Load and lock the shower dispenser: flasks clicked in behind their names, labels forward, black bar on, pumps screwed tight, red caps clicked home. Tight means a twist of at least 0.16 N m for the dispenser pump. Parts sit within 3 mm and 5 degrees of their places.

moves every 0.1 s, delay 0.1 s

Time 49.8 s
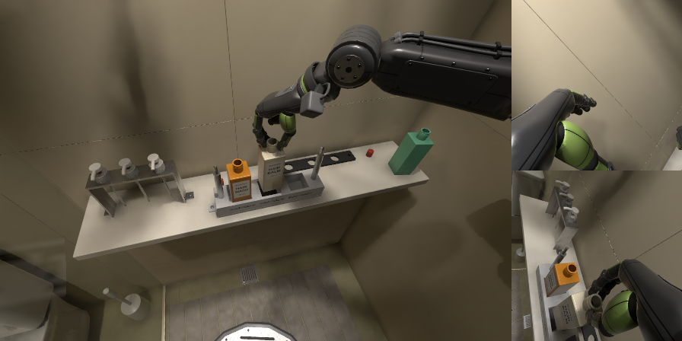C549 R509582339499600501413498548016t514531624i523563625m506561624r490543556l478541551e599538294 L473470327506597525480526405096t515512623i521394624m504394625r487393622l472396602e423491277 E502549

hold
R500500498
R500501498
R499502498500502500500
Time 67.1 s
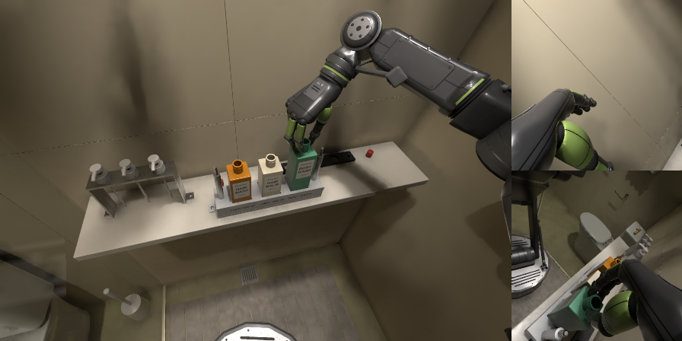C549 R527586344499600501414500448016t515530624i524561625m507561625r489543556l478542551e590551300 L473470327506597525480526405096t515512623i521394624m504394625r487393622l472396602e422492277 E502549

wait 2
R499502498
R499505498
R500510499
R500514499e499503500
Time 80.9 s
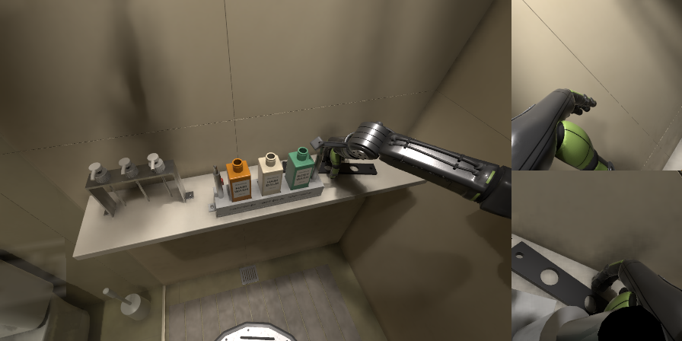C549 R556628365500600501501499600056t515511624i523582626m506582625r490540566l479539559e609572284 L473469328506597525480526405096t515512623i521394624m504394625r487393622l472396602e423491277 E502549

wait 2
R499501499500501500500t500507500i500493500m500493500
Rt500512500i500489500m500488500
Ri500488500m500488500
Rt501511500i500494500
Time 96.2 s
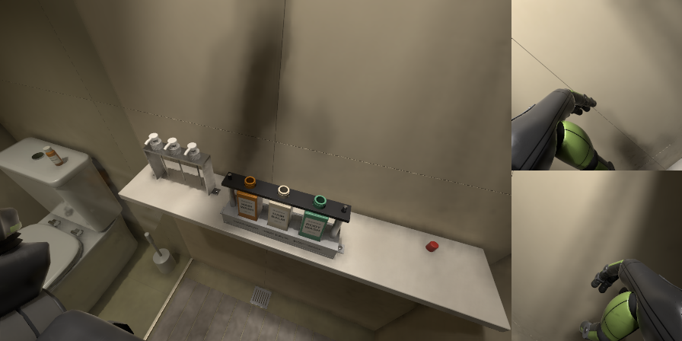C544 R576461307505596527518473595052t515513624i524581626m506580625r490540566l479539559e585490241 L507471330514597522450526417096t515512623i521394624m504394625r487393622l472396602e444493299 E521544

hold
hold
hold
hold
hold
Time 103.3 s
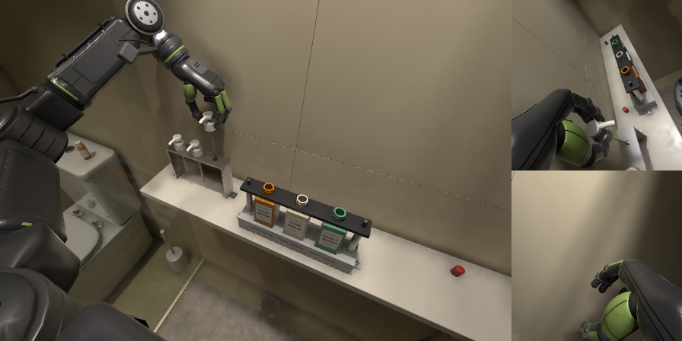C544 R580462302507596526523473593052t515513624i524581626m506580625r490540566l479539559e586490236 L473570365501600501402501520024t515473624i524433625m506435625r490459557l478459552e409555320 E525544

L514468489500484500500
L525483481500473500500
L533495475500463500500
L537501471500458500500t501490498r499499500e491492493
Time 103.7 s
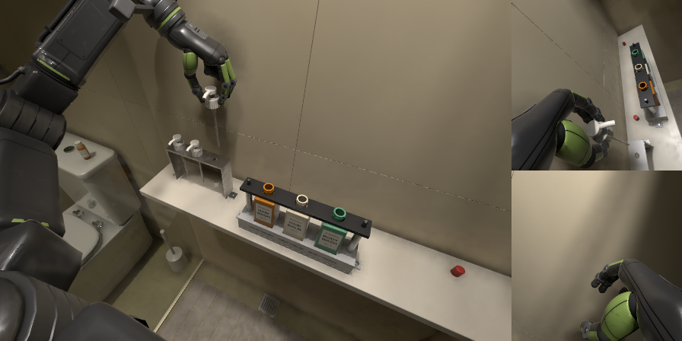C544 R580462302507596526523473593052t515513624i524581626m506580625r490540566l479539559e586490235 L478556361501600500400501497024t515473624i524433625m506435625r490458556l478458551e410550320 E525544

L538501471501458499500t502488497i499507498m500504499
L538502472501458499500t502487496i499508498m500505498
L539502472500458499500t502486496
L539501472499457499500
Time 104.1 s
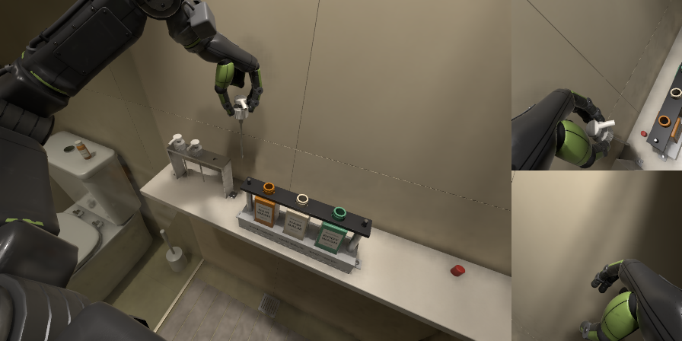C544 R580461302507596526523473593052t515513624i524581626m506580625r490540566l479539559e586490236 L494556350500600501420501440023t515472624i524433625m506435625r490457556l478458551e410546320 E525544

L539501472500457499500
L539501471500457499500e561460512
L538501471500458500500e564445499
L538501471500457500500e568437486
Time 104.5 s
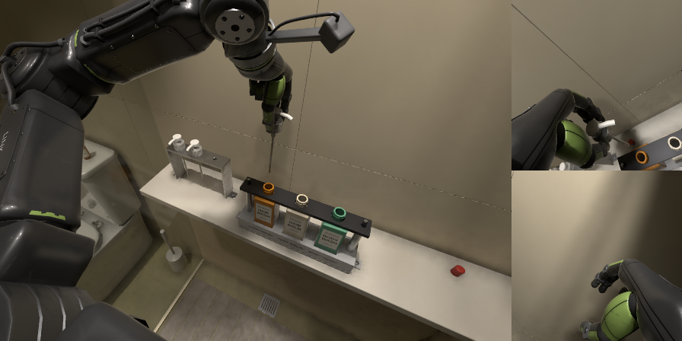C544 R580462302507596526523473593052t515513624i524581626m506580625r490540566l479539559e586490236 L510557338501600501470501405023t515472624i524433625m506435625r490457556l478458551e431534326 E525544

L538502471500457500500e570440475
L538501471500457500500e572446464
L537501472500458500500e571455456
L536501473500459499500e568472458
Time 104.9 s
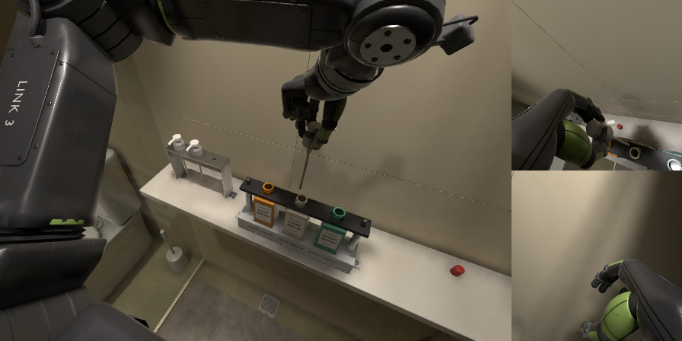C544 R580462302507596526523473593052t515513624i524581626m506580625r490540566l479539559e586490236 L526557327500600501532501405023t515472624i524433625m506435625r490457556l478458551e460509317 E525544

L534501475501462499500e561496471
L525502481500472499500e546509484
L514503488500483500500e527507489
L505502494500491499500e513501493
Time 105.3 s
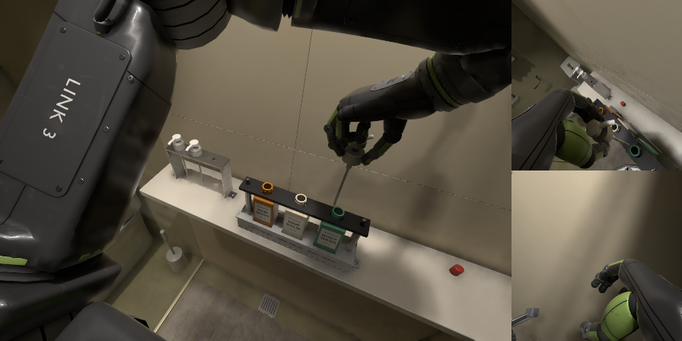C544 R580462302506596526524473593052t515513624i524581626m506580625r490540566l479539559e585490236 L540557317500600501576501435023t515472624i524433625m506435625r490457556l478458551e484504304 E525544

L500502498e505500497
L498502499t501492498i499506498m500502499
hold
Lm500503499
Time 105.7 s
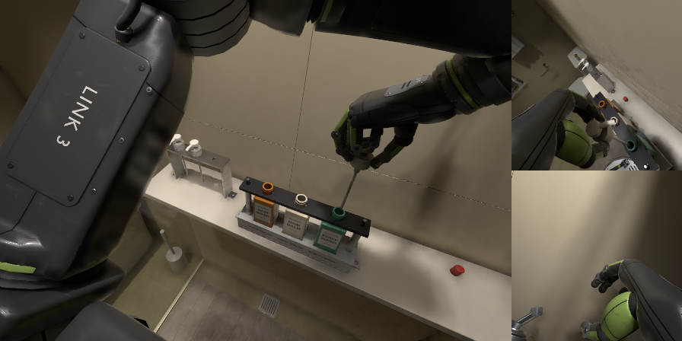C544 R580462302507596526523473593052t515513624i524581626m506580625r490540566l479539559e585490236 L542558315500600501581501441023t515472624i524433625m506435625r490457556l478458551e488504302 E525544

hold
hold
hold
L497501500
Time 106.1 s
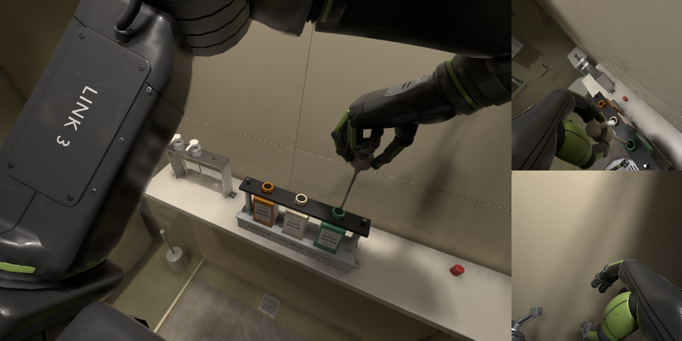C544 R580462302507596526523473593052t515513624i524581626m506580625r490540566l479539559e585490236 L542558315500600501581500441024t515473624i524433625m506435625r490457556l478458551e488504302 E525544

L496501500
L496501500
hold
hold
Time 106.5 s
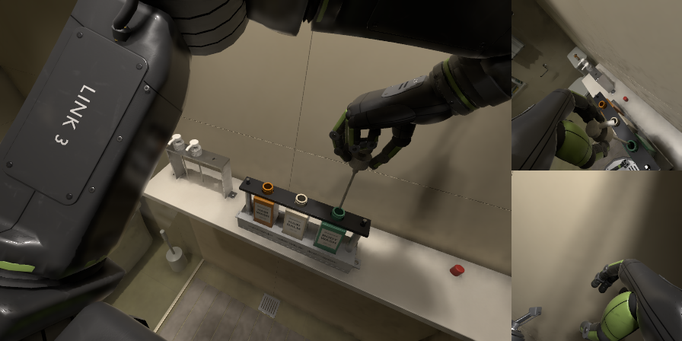C544 R580462302507596526523473593052t515513624i524581626m506580625r490540566l479539559e585490236 L542558315500600501581500441024t515473624i524433625m506435625r490457556l478458551e487504303 E525544

hold
L498505498501500500500
L498511498502500499500e501506506
L499521498e502515514
L499528499e503522518
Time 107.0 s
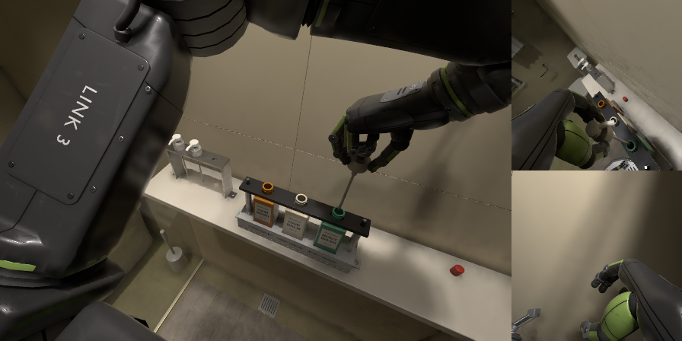C544 R580462302507596526523473593052t515513624i524581626m506580625r490540566l479539559e585490236 L542560315501600503581501441024t515473624i524433625m506435625r490457556l478458551e487505304 E525544

L498532500e504521515
L498533500e504522514
L498532499e504524514
L499531499e504522512
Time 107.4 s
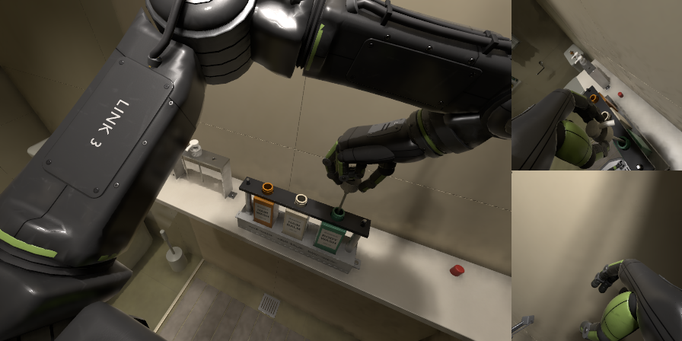C544 R580462302506596526523473593052t515513624i524581626m506580625r490540566l479539559e585490236 L542573315501600503581501441024t515473624i524433625m506435625r490457556l478458551e489515310 E525544

L499530499e504522511
L499528499e503523510
L498520499e502517507
L498512499
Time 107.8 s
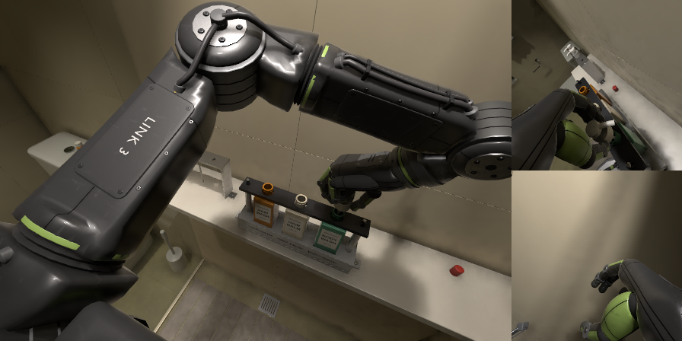C544 R580462302506596526523473593052t515513624i524581626m506580625r490540566l479539559e586490236 L542586315501600503581501441024t515473624i524433625m506435625r490457556l478458551e491525315 E525544

L498505500
hold
L499501499
hold
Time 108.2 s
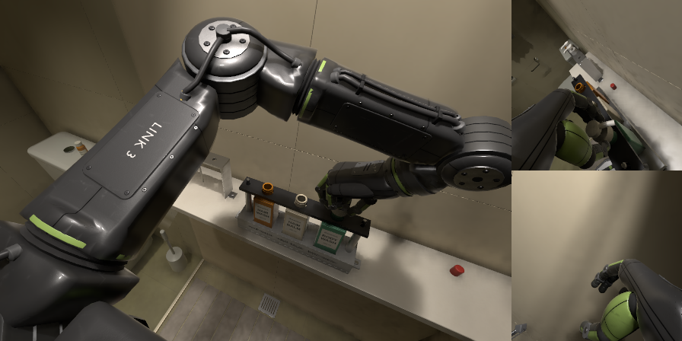C544 R580462302507596526523473593052t515513624i524581626m506580625r490540566l479539559e586490236 L542589315501600503581501441024t515473624i524433625m506435625r490457556l478458551e491528316 E525544

hold
hold
L498501500
L498503500500500501500
L498504500499500501500
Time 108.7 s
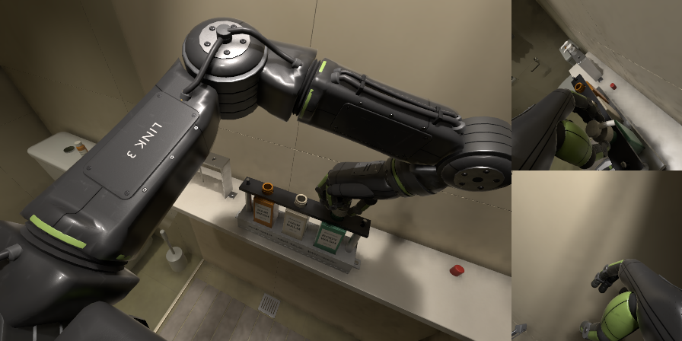C544 R580462302507596526523473593052t515513624i524581626m506580625r490540566l479539559e585490236 L542589315501600503581501441024t515473624i524433625m506435625r490457556l478458551e491528316 E525544

L499505499
L499505499
L499505499
L499505499
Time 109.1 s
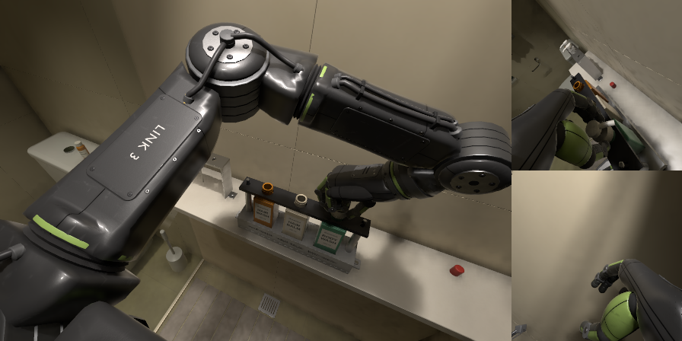C544 R580462302507596526523473593052t515513624i524581626m506580625r490540566l479539559e585490236 L542591315500600502581501441024t515473624i524433625m506435625r490457556l478458551e491529317 E525544

L498505500e500505502
L498504500e500510504
L499503500e501509503
L499503500t501489498e500505502
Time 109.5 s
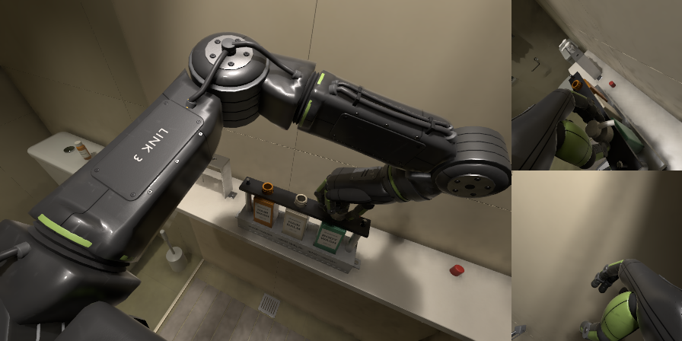C544 R580462302507596526523473593052t515513624i524581626m506580625r490540566l479539559e585490236 L542592315500600502581501441024t515473624i524433625m506435625r490457556l478458551e492531318 E525544

L499501500t501488497i499507499m500504499e500498499
Lt502487497
Lt502486496i499509498m500506498
hold
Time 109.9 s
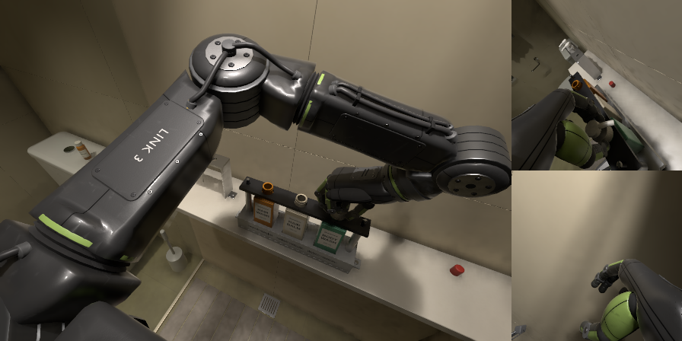C544 R580462302507596526523473593052t515513624i524581626m506580625r490540566l479539559e585490236 L542592315500600502581501441023t515472624i524433625m506435625r490457556l478458551e492532318 E525544

Lt502487497
hold
L499501500500505500500
L499501500499525500500e490485500
L498502500498546500500e479467498
L498502501499555500500e470468501
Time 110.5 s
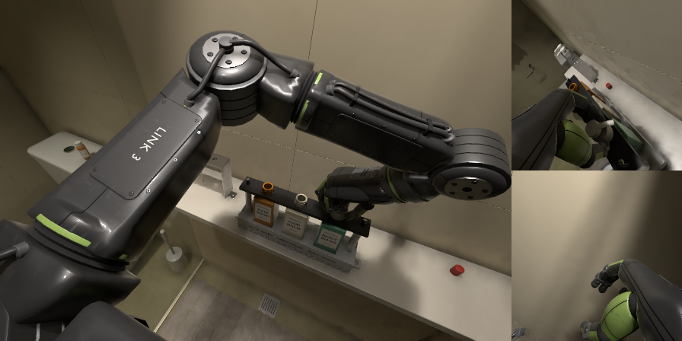C544 R580462302507596526523473593052t515513624i524581626m506580625r490540566l479539559e585490236 L542592315500600502571501430023t515472624i524433625m506435625r490457556l478458551e490529318 E525544

L498502501500557500500e462487511
L498502501500556500500
L498502501500556500500
L499502501500555500500
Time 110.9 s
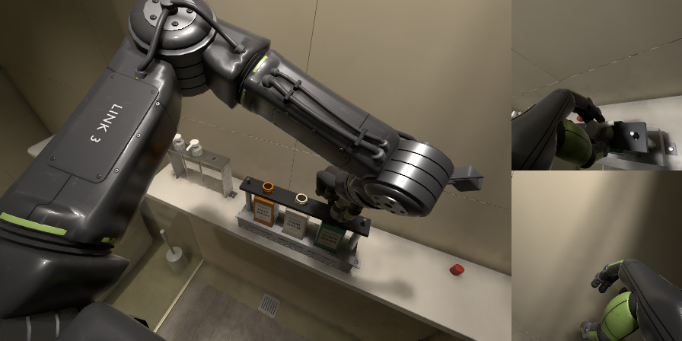C543 R580462302507596527523473593052t515513624i524581626m506580625r490540566l479539559e585490236 L542592316500600501496501400023t515473624i524434625m506436624r490457556l478458551e475522322 E525544

L499502500500555500500e446512514
L499502500500553500500i499507498m500504499
L499502500500550500500
L499502500499545499500e467514504
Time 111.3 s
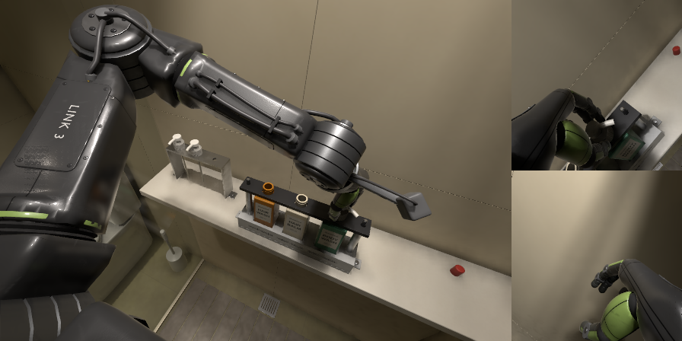C544 R580462302507596526523473593052t515513624i524581626m506580625r490540566l479539559e586490236 L542592316500600501425501434023t516473624i524434625m506436624r490457556l478458551e454527327 E525544

L499502500499540499500
L500502500499537500500
L500502500499537500500
L500502500499537500500e500539509
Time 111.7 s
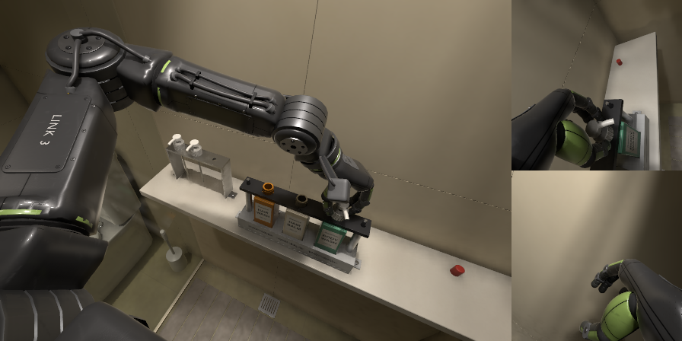C544 R580462302507596526523473593052t515513624i524581626m506580625r490540566l479539559e586490236 L542592316500600502401500489023t516472624i524433625m506435625r490457556l478458551e444533329 E525544

L500502500499538500500t499487496e507551510
L500502500499543500500e519553508
L500502499500549500500
L500502499499537500500
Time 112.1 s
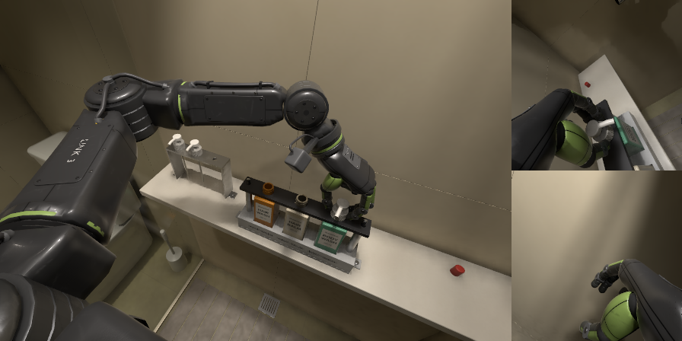C544 R580462302507596526523473593052t515513624i524581626m506580625r490540566l479539559e586490236 L542593316501600501411500546023t516472624i524433625m506435625r490457556l478458551e447552332 E525544

L500501499499517500500
hold
L499501499
Lt499491498i499507499m500504499
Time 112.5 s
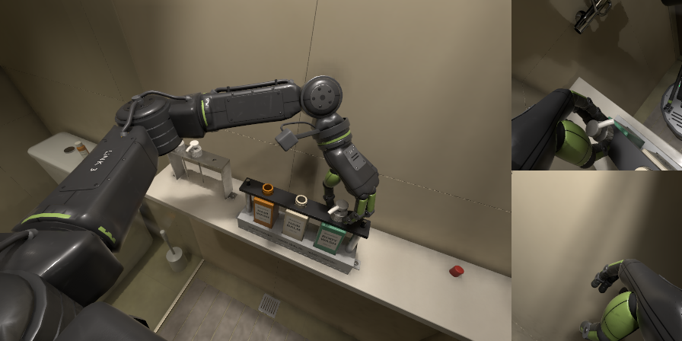C544 R580462302507596526524473593052t515513624i524581626m506580625r490540566l479539559e587490236 L542593316501600500431501573023t516472624i524433625m506435625r490457556l478458551e454557333 E525544

Lt499492499m500503499
hold
L500502500t500491498
Lt500489497m500504498
Lt500487496i498508498m500505498
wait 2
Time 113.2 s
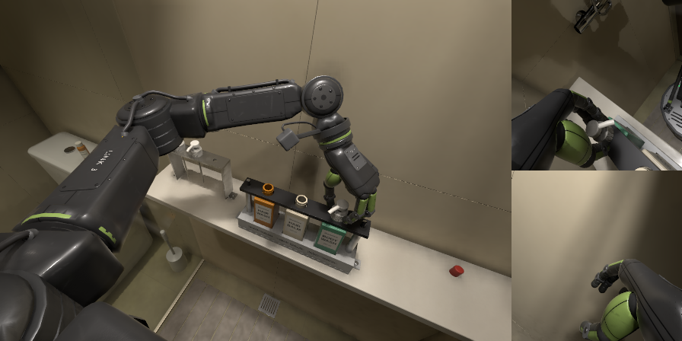C544 R580462302507596526523473593052t515513624i524581626m506580625r490540566l479539559e587490236 L543593316501600500431501573023t515472624i524433626m506435625r490457556l478458551e454557333 E525544

Lt500492498i499506499m500503499
Lt500498500i500501500m500501500
Lt500502500i500498500m500498500
L500502499t500503500i500496500m500496500
Lt500506500i500493500m500493500r500500501l500500501
L500499499t500507500i500493499m500493500r500503503l500501504
L499489499t500505500i500496499r500502506l500501503
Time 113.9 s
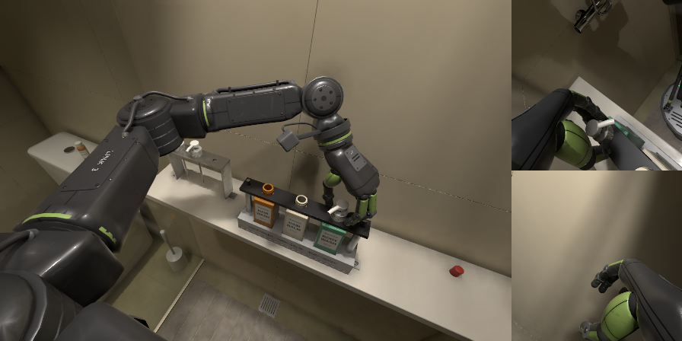C544 R580462302507596526523473593052t515513624i524581626m506580625r490540566l479539559e587490236 L543594316501600500431501573034t515477624i524427626m506429625r490457557l478458551e454557332 E525544

L499478498501498500500i500499500r500501504l501502505
L499473498501489500500i500501500r500500503l500500503
L499474499500477500500r500500502l500500503
L499484500500465500500r500500502l501500502e478477498
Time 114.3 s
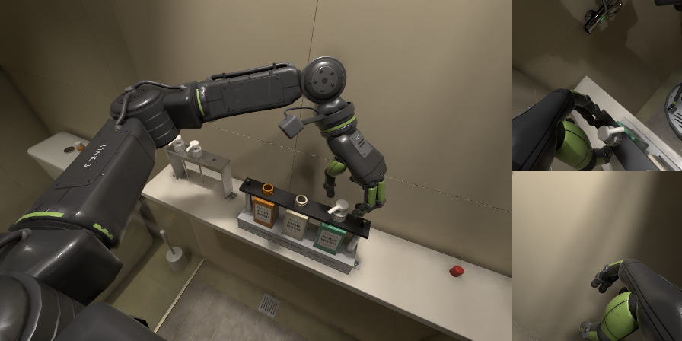C544 R580462302507596526523473593052t515513624i524581626m506580625r490540566l479539559e586490235 L543584316501600501423500564040t515481624i524425625m506426625r490459562l478460556e453553332 E525544

L498495500500457500500r500500502l501500501e475469495
L498500499500455500500r500500502l501500501e479467493
L498501498500456499500r500500502l500500501
L499500498500457499500
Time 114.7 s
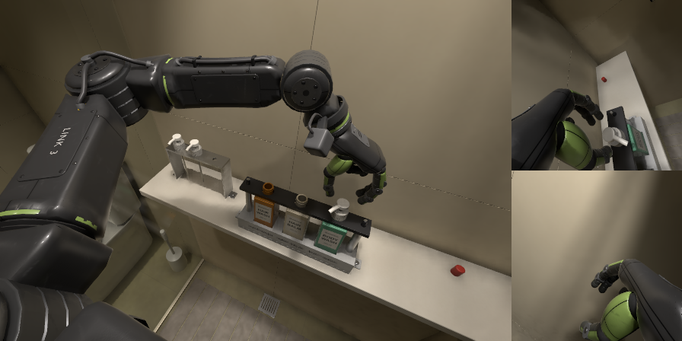C544 R580461302507596526523473593052t515513624i524581626m506580625r490540566l479539559e586490236 L542581316500600501400500509040t515481624i524426625m506426625r490459564l479460558e444540331 E525544

L500500498500456500500r500500501l500501501e508471493
L500501498500455500500e518469492
L500501498500453500500
L500501498500449500500e539472489
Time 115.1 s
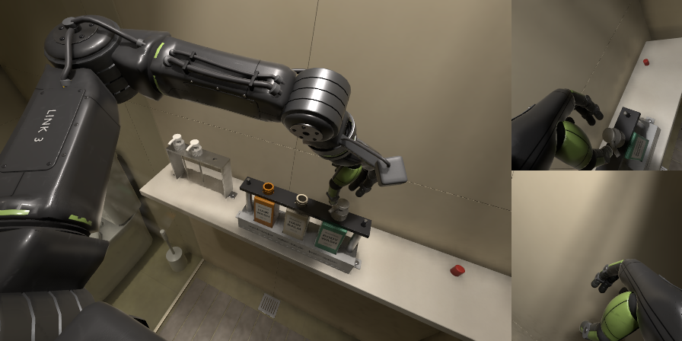C544 R580462302507596526523473593052t515513624i524581626m506580625r490540566l479539559e586490236 L542581316500600501416501446040t515481624i524426625m506426625r490460566l478461559e447529328 E525544

L500501498500444500500
L500500498500441500500e554478482
L500501498500441500500
L500501498500442501500e551492480
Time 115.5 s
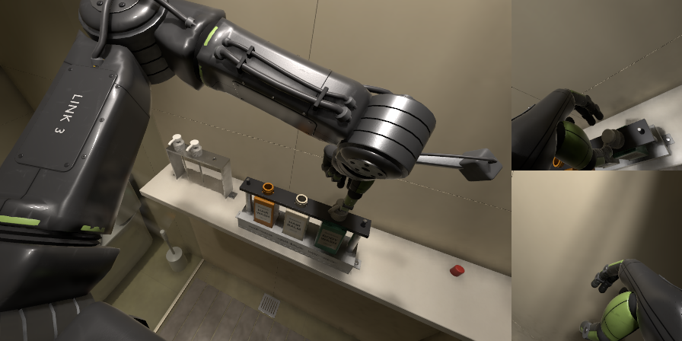C544 R580462302507596526523473593052t515513624i524581626m506580625r490540566l479539559e586490236 L542581316501600501482501402040t515481624i524426625m506426625r490460566l478461559e465519322 E525544

L499502497500441501500e548490475
L499502497500442501500
L499506497500449500500e532522496
L499518498499464500500e522535508
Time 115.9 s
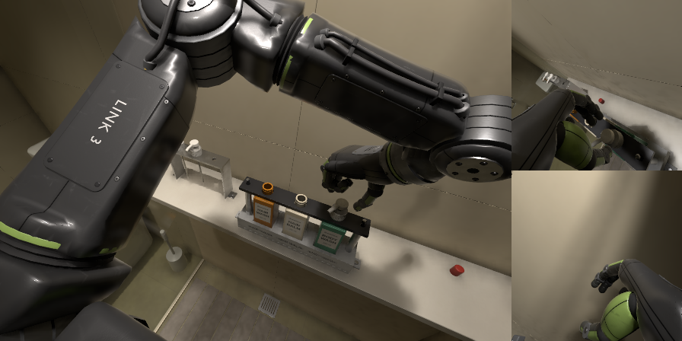C544 R580462302507596526523473593052t515513624i524581626m506580625r490540566l479539559e585490236 L542581316500600501562501421040t515481624i524426625m506426625r490460566l478461559e485516314 E525544

L498528500499480501500t500492500i500508500m500507500e513530508
L498527500500491500500t500488500i500511500m500511500e508525507
L499520498t500489500i500511500m500511500e503521507
L499510498t500498500i499501500m500501500e501512504
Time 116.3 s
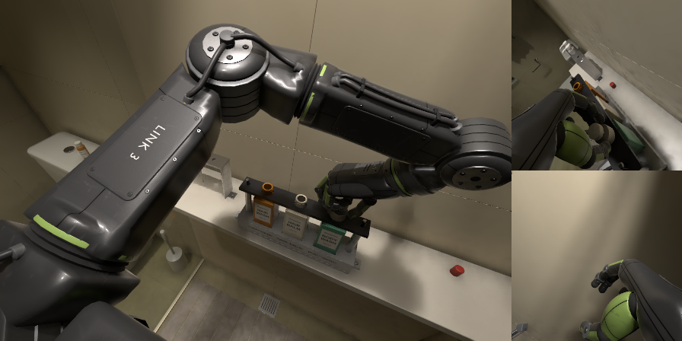C544 R580462302507596526523473593052t515513624i524581626m506580625r490540566l479539559e585490236 L542591315500600501581501441025t515474625i524433625m506433625r490460566l478461559e491529316 E525544

L499505498t500493498i499501499m500502499r500500498l501500498
L499504498499501500500t501488496i498504498m500504497r500500497
Lt501488496l501499497
Lt501487497i499508498m500507498r500500497
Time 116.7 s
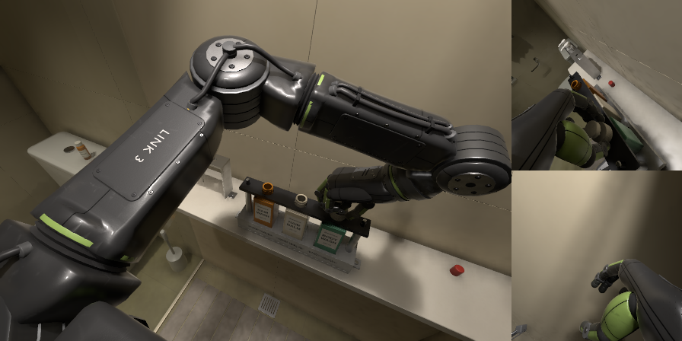C544 R580462302507596526523473593052t515513624i524581626m506580625r490540566l479539559e585490236 L542593315500600501581501441024t515472624i524433625m506433625r490460563l479461558e492532318 E525544

L498502499500507500500t501488497r500500497l501499498
L498501499500528500500l500500498e489481499
L498502500499547500500r500500497l500500498e478464497
L498502500499555500500
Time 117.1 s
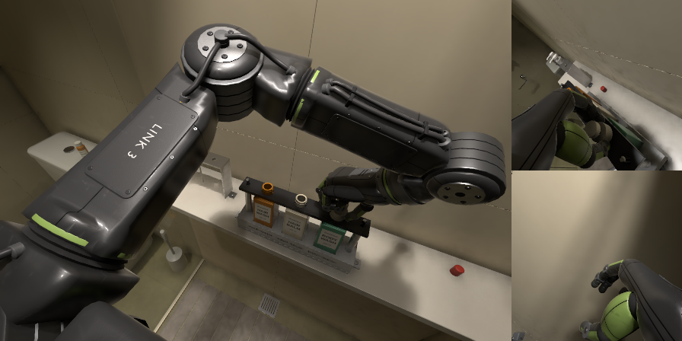C544 R580462302507596526523473593052t515513624i524581626m506580625r490540566l479539559e585490236 L542593315500600501562501422023t516472624i524433625m506434625r490460561l479460555e490529318 E525544

L498502500500557500500r500499497l500499498
L498502501500556500500
L498502501499556500500
L498502501499556500500t500487497r500499498l500499498
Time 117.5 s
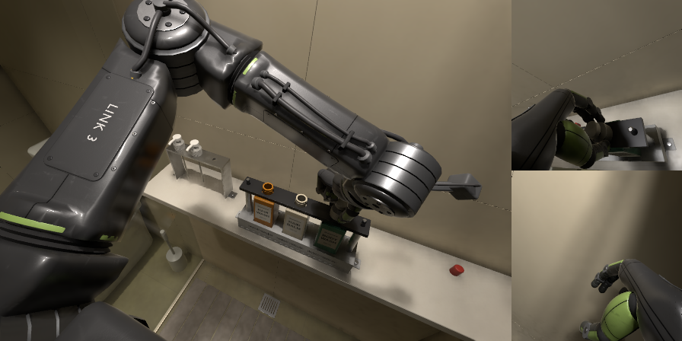C544 R580462302507596526523473593052t515513624i524581626m506580625r490540566l479539559e586490236 L542593316500600501484501401023t516473624i524434625m506435625r490459558l478459553e475522322 E525544

L499502501500555499500e446512513
L499502501500552499500
L499502501500549500500
L499502501500544500500
